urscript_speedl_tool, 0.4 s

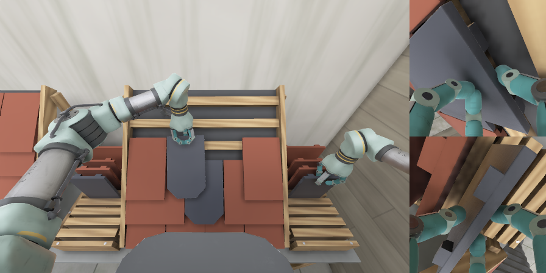R 518 575 347, 0 100 0, 0 0 -100, 29, tips 0 -23 147, 20 11 146, -20 11 147. L -87 436 458, 2 100 5, 1 -5 100, 18, tips 0 29 150, 3 -11 145, -6 -9 143. Base. Head 0 42. Camera 1538, 0 67 74, 100 0 0

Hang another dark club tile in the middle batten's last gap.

speedl(in_tool([0.000, 0.000, 0.000, 0.00, 0.00, 0.00]), a=5) # right
rq_move(221) # right
set_thumb([0.000, 0.013, 0.000]) # right
set_index([-0.011, -0.005, 0.000]) # right
set_middle([0.015, -0.006, 0.000]) # right
speedl(in_tool([0.000, 0.002, 0.005, 0.02, 0.00, 0.01]), a=5) # left
rq_move(255) # left
set_thumb([0.000, 0.062, 0.034]) # left
set_index([0.073, -0.048, 0.059]) # left
set_middle([-0.071, -0.046, 0.055]) # left
set_base([0.000, 0.000, 0.000])
set_head([0.00, 0.00])
